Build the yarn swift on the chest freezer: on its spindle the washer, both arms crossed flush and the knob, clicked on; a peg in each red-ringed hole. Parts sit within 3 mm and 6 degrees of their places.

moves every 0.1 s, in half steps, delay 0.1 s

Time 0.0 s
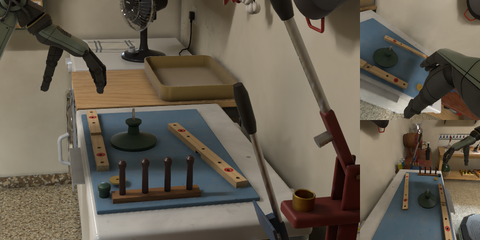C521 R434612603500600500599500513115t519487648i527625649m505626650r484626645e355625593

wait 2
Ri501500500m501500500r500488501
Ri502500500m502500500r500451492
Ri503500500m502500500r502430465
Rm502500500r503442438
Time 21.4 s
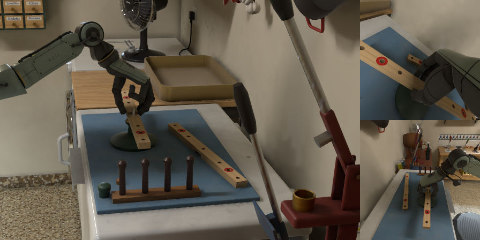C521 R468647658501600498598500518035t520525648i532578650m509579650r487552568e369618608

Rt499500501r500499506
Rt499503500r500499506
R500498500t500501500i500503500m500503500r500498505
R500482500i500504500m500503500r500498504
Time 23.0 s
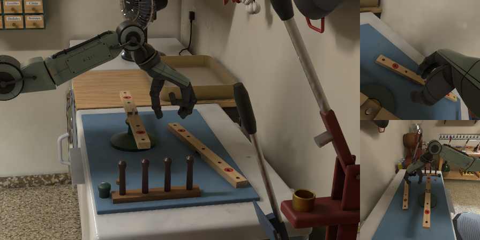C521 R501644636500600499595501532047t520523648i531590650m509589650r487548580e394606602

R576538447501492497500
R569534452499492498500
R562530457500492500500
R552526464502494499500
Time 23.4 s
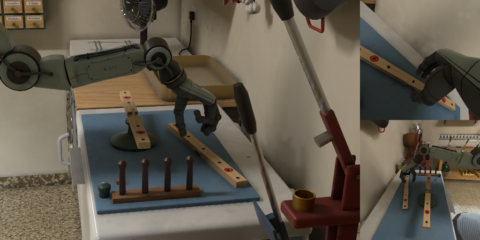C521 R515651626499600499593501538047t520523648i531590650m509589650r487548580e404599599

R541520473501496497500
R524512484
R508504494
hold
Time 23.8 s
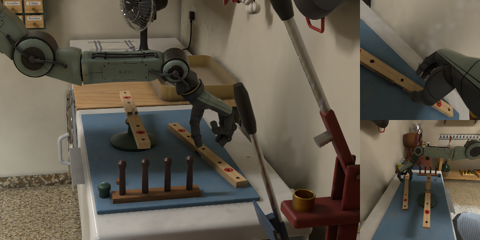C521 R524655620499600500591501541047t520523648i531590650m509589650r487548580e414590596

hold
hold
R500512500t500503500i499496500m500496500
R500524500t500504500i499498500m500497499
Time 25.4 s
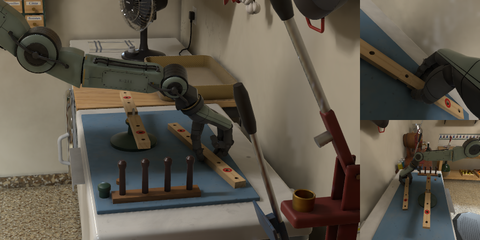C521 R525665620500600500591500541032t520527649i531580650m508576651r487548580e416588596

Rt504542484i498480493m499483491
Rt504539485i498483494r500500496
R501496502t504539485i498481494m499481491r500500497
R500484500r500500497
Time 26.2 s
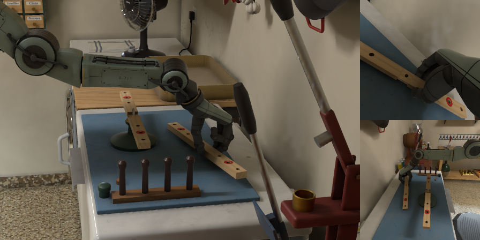C521 R525661620500600500591500541025t520532648i531576650m509576650r487549572e414590596

Ri497481493r500501497
hold
hold
R498480501r500501499
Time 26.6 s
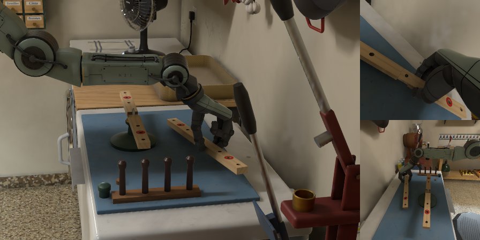C521 R525658620500600500591500542025t520532648i531576650m509576650r487550568e414590596

R496462502
R487440510
R476424516
R471432518500490500500
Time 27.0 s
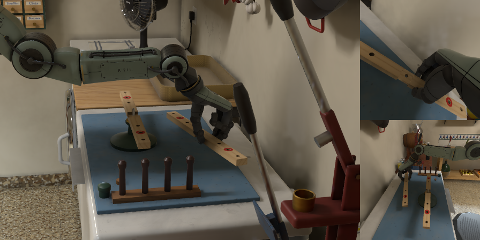C521 R523648621501600500591499542025t520532648i531576650m509576650r487551567e410594597

R470450521501478502500
R470470521502470504500
R473476520501466502500
R471482518501464502500
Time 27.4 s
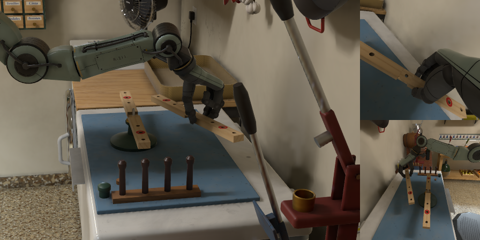C521 R516638626500600500583500556025t520532648i531576650m509576650r487551567e409595597

R469482519501464502500
R466484523501464502500
R464486523501464502500
R463490526502464504500
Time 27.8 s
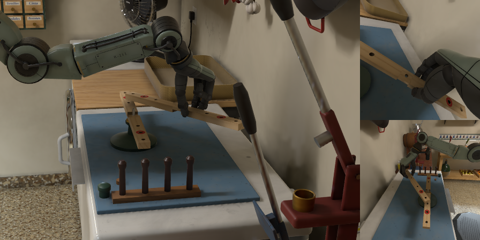C521 R509635630500600500564500577025t520532648i531576650m509576650r487551567e409595596

R461492527502464504500
R459494527501462502500
R458494528501462502500
R456494529502464504500
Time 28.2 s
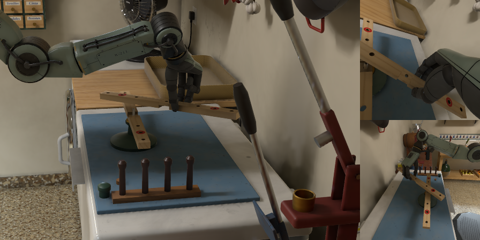C521 R501633635500600500543500590025t520532648i531576650m509576650r487551567e410595597

R458494528502464504500
R459494527501464502500
R459492527501466502500
R458494528502466504500
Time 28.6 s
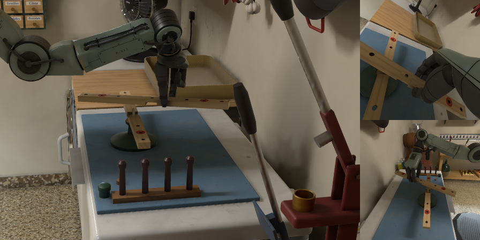C521 R491632642499600500513500599025t520532648i531576650m509576650r487551567e410594600

R459494527502464504500
R466496523499464503500
R472500520499466503500
R476508516501478502500
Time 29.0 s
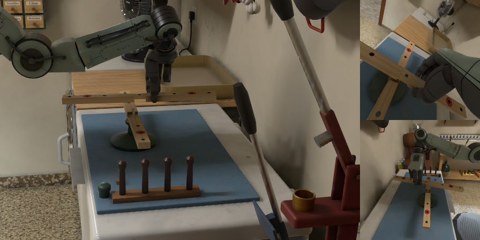C521 R483631647498600500489500599025t520532648i531576650m509576650r487551567e410593603

R479516513501490502500
R486514508
hold
hold
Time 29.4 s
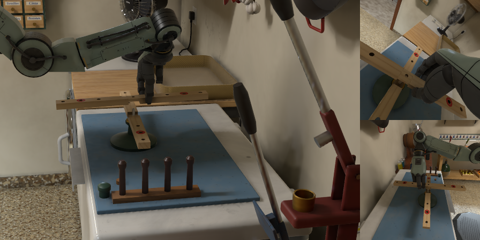C521 R479634650497600499479500598025t520532648i531576650m509576650r487551567e410593605

R501506502499502503500
R500512504498502505500
R500518504
R500522500
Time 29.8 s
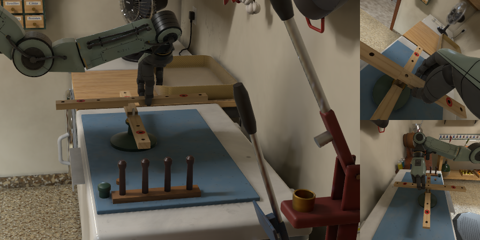C521 R479636651495600499479500598025t520532648i531576650m509576650r487551567e410593605

R499526498
R500526500
R500522500t505539485i497480493m498481492
R500518500
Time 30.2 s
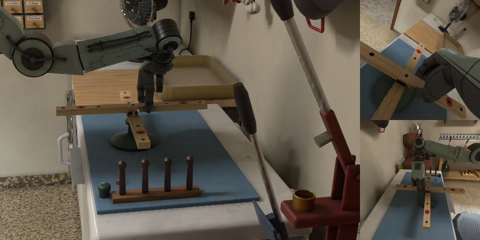C521 R479642651495600499480500598025t520532648i531576650m509576650r487551567e409593605

R500514500
R500510500500502500500
R500508500
R498506501
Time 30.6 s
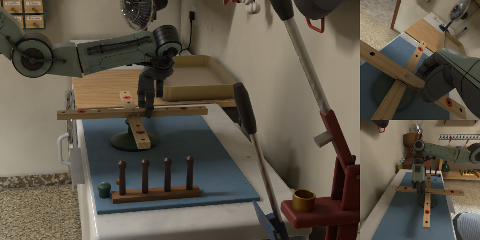C521 R479645651495600499480500598025t520532648i530576650m508576650r487551567e409594605

hold
hold
hold
hold
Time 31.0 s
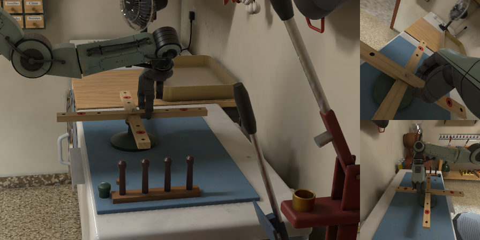C521 R479645651495600499480500598025t520532648i530576650m508576650r487551567e409594605

R500504500500498500500t504530490i498485495m500486494
R501508502500496500500t501510498i499495499m500495499
R501508502t500499500i500501500m499500500
Ri501500500m499500500
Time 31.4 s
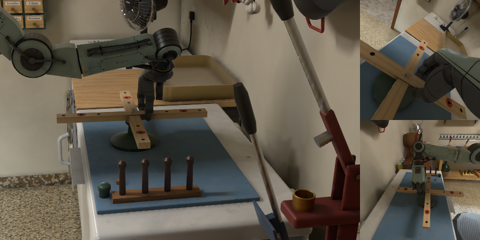C521 R479647651495600499479500598026t520531649i530577650m508576650r487551567e409594605

Ri500500499
Rt500501500i500501500m500501500
Rt500499500i499503500m500503500
Rt500496499i500507500m500508499r500499502
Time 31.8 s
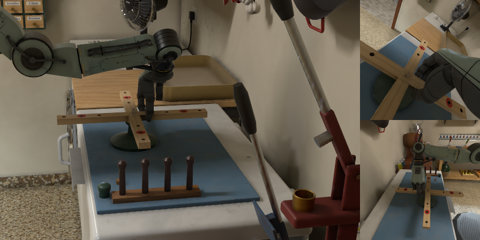C521 R479647651495600499478500598030t520529649i530578650m507578650r487551567e410593605

Rt500494499i500507500m501509499r500499506
Rt500497500i501505500m501506500r500497508
Rt500500501r500498508
R500498500t500500501i500503500m500502500r500499506
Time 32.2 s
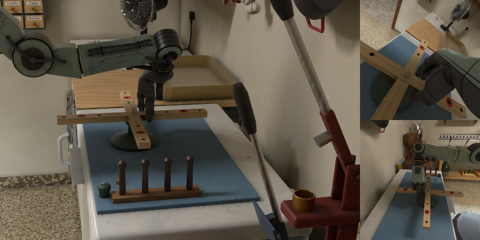C521 R479647651495600499478500598043t519524648i530586650m508587650r487549574e409593605

R500480500
R499462498500502500500i500502500m500501500r500500502
R497460488500512500500
R493470477500522500500
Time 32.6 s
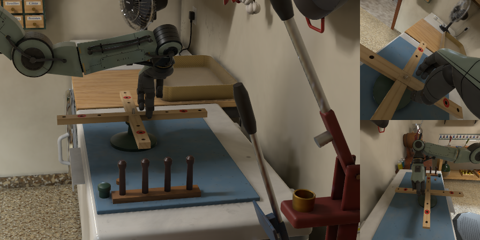C521 R479642651495600499480500598046t519524649i530588650m508588650r487548579e409595604

R491482467500530500500
R492492464498536501500
R491498463498538501500
R489498463500536500500
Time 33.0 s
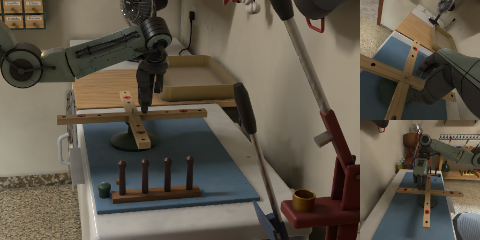C521 R477638643495600499505501600046t519524649i531588650m508588650r487548579e400603599

R489496463500536500500
R492496464498536501500
R492498464498536501500
R491498463498536501500
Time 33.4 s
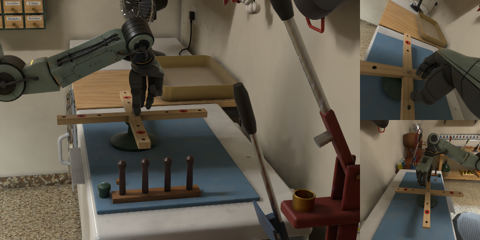C521 R475637635495600500533501595046t519524649i531588650m508588650r487548579e391609596

R491496463497536499500
R491496463497536499500
R491498463500538500500
R491498463500538500500
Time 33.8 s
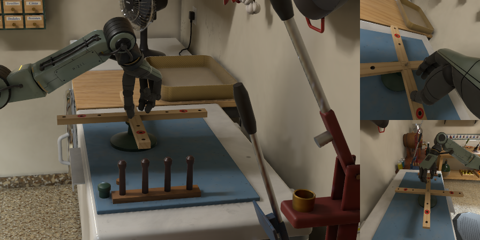C521 R473636627495600501558502581046t519524649i531588650m508588650r487548579e383614593

R492496464498536501500
R490496465497536499500
R490498465497536499500
R491498463498536501500
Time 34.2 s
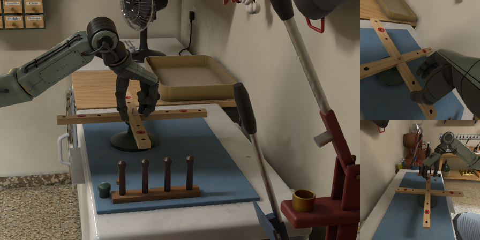C521 R471636620496600502577502564046t519524649i531588650m508588650r487548579e377616592

R491496463498536501500
R491496463498536501500
R490498465498536501500
R490496465497536499500
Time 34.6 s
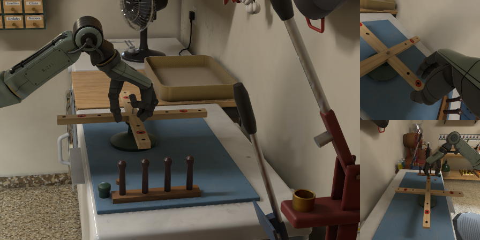C521 R469635611496600502592503540046t519524649i531588650m508588650r487548579e371619591

R492496464497536499500
R492496464497536499500
R491496463498536501500
R491498463498536501500
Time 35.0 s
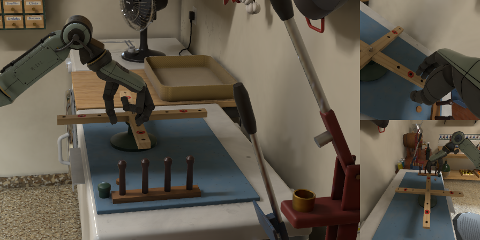C521 R467634602497600502600502509046t519524649i531588650m508588650r487548579e365621591

R492498464498538501500
R490496465498538501500
R490496465497536499500
R490498465497536499500
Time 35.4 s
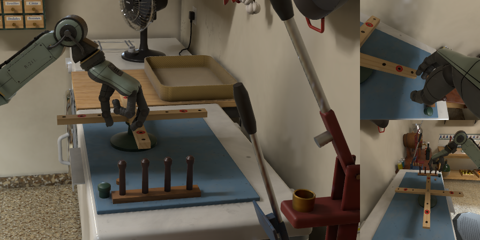C521 R465633594498600503598502480046t519524649i531588650m508588650r487548579e363621591

R491498463498536501500
R491496463498536501500
R492496464498536501500
R492496464498536501500
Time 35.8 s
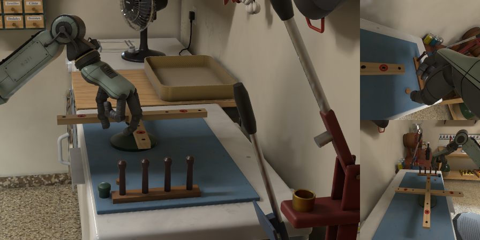C521 R463633587499600502590502456046t519524649i531588650m508588650r487548579e363621591

R492496464498536501500
R492498464498538501500
R493498466498538501500
R492500469498536501500
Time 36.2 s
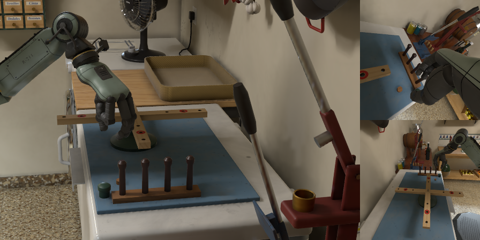C521 R461632578500600502571502430046t519524649i531588650m508588650r487548579e365620591

R492500471498536501500
R493502473498536501500
R494504474498536501500
R495508476498536501500
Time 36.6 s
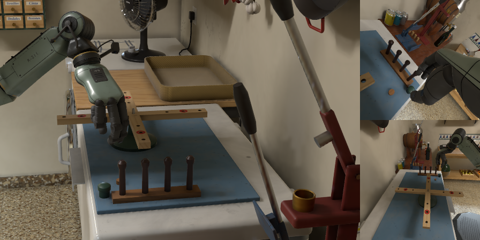C521 R460632571500600501549501413046t519524649i531588650m508588650r487548579e368620592

R494518470498530501500
R491532463498522501500
R490562471498512501500
R497586486
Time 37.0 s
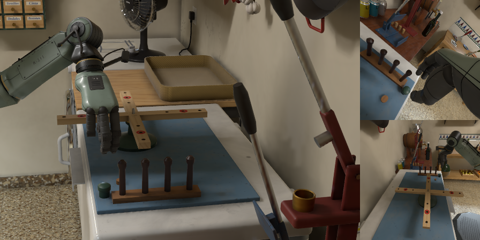C521 R458638564500600501530501404046t519524649i531588650m508588650r487548579e367620591

R498578496
R498552501
R501524502
R501508502
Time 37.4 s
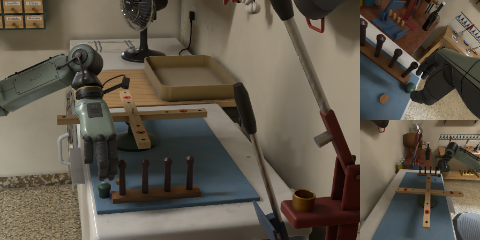C521 R458652563500600500529500404046t519524649i531588650m508588650r487548579e363621590

hold
hold
R500508500t500503500i500498500m500498500
R498520501t500502500i500499500m500499500
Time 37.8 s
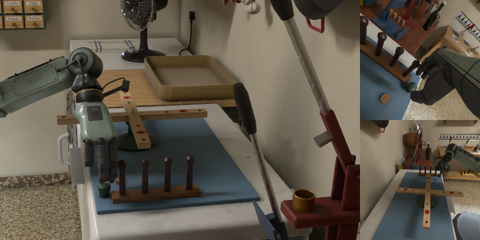C521 R458653563500600500529500404045t519524649i531588650m508588650r487548579e363621590

R498528501t501511498i500496499m500496499r500500499
R500532500t500502500i500499500m500498500r500500501
R500528500t500502500m500499500r500500501
R500520500t500510498i500495500m500495499r500500498
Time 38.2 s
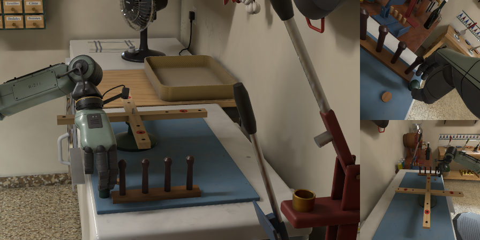C521 R458660563500600500529500404036t520530648i531586650m508585650r487548580e361622590

R500512500t499500500i500499500m500499500r500500499
R500506500t500501500i500497500m500496500r500500501
Rt500500501i500496500m500496501r500500501
Ri500496500
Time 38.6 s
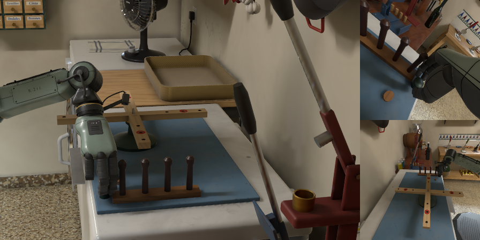C521 R458662563500600500529500404031t519533648i531583650m508582650r487548580e360622590

Rt500503500i500496500m500495500
Rt500499500i500496500m500499500
Ri500496500
Rt501509498i500497499m500495498
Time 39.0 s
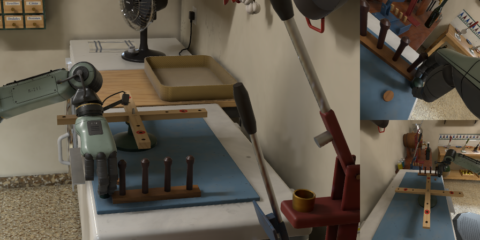C521 R458662563500600500529500404026t519533649i531578650m508578650r487548580e360622590

Rt502524493i499492497m499489495r500500497
R500498500t502521494i499493497m499491496r500500496
R500494500t502521493i498491497m499490496
R500484500t502524492i498489497m500488496r500500497
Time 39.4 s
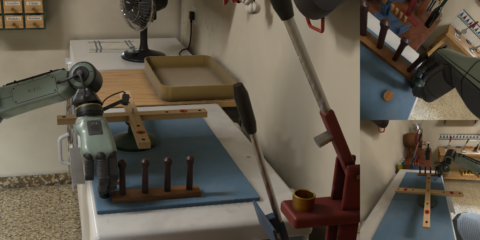C521 R458662563500600500529500404022t520536648i531578649m507577649r487548576e361622590

R500474500t502526491i498488496m500487495r500500497
R500468500r500500497
R500470500r500501497
R502482499r500501497
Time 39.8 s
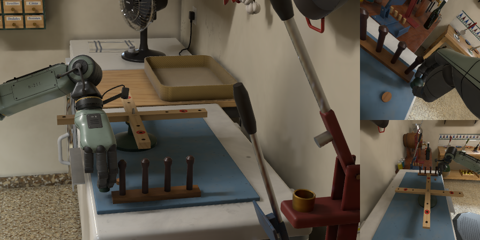C521 R458656563500600500529500404021t520537648i531577649m508577649r487548573e362621590

R500494500
Rr500501497
hold
R500496500
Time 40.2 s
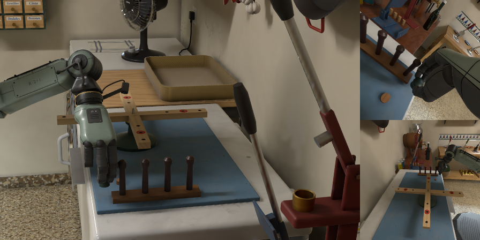C521 R458654563500600500529500404021t520537648i531577649m508577649r487550569e362621590

R500484500r500502499
R500466500
R501438508
R503420518
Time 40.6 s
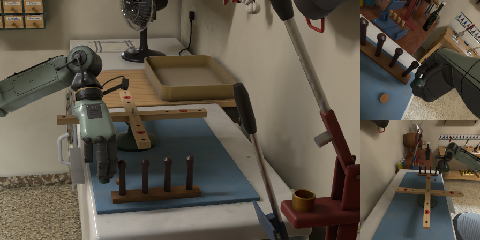C521 R458649564500600500529500404021t520537648i531577649m508577649r487552568e365621591

R505432539500490500500t502527490i498487496m500486494
R509456559500478500500t503531488i498485495m500484493
R511470575500470500500t503534486i498483494m499482492
R511478586500466500500t503536485i497482494
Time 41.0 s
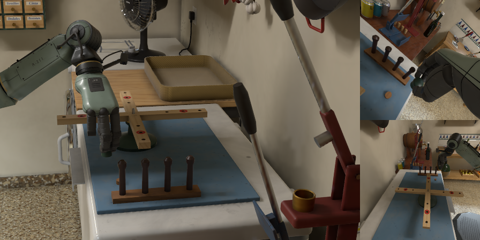C521 R459636574500600500540500408021t520537648i531577649m508577649r487552568e368620594

R512482592501464502500m499481492
R513484596501464502500
R516484597502466499500
R514484598502466499500
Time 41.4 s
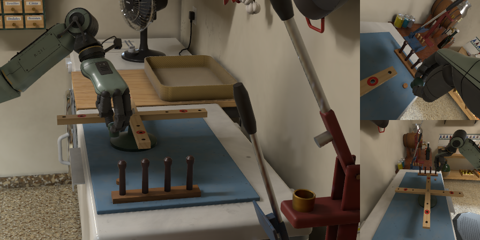C521 R462631595500600499563499422021t519537648i530577649m508577649r487552568e369619599

R513484596502464499500
R514484598502464499500
R514482598503466501500
R514482598501464502500
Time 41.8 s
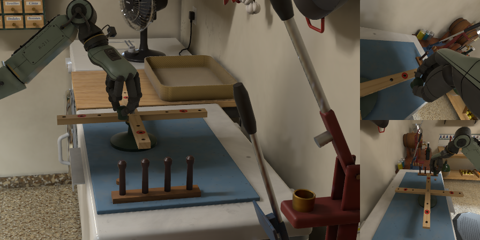C521 R465628616500600499581499442021t519537648i530577649m508577649r487552568e372617605

R514484598500464500500
R513486596502466499500
R514484592502466499500
R512490582502468499500
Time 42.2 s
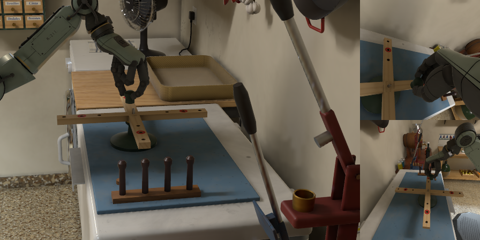C521 R468625636500600499593500463021t519537648i530577649m508577649r487552568e375615610

R509506553503480501500
R505520522
R500516506502498499500
hold
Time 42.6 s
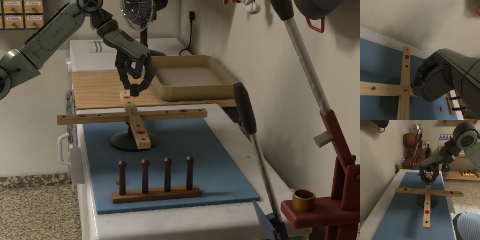C521 R469626648499600499597500478021t519537648i530577649m508577649r487552568e376614613

hold
hold
R499506498
R497514499
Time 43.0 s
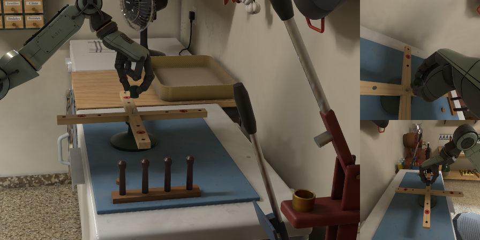C521 R469626648500600500598500478021t519537648i530577649m508577649r487552568e376614613

R496524500
R497532499
R500532500
R500528500
